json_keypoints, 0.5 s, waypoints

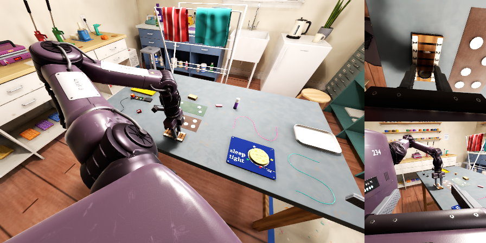R 339 -71 282, -28 96 -7, 96 28 1, 110. L 309 442 29, 7 -12 -99, 84 55 0, 38. Camera 98 68 553, 38 58 -72, 84 -55 0
{"right": {"points": [372.6, -185.9, 290.2, 277.0, -88.9, 280.9, 401.9, -52.9, 282.5]}, "left": {"points": [300.2, 456.0, 147.4, 333.2, 457.6, 28.5, 285.0, 426.1, 28.6]}}

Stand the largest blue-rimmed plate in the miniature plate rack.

{"right": {"points": [372.1, -185.8, 290.4, 276.6, -88.8, 281.2, 401.5, -52.8, 282.8]}, "left": {"points": [304.2, 449.6, 190.6, 337.8, 451.6, 71.8, 288.7, 419.6, 71.8]}}
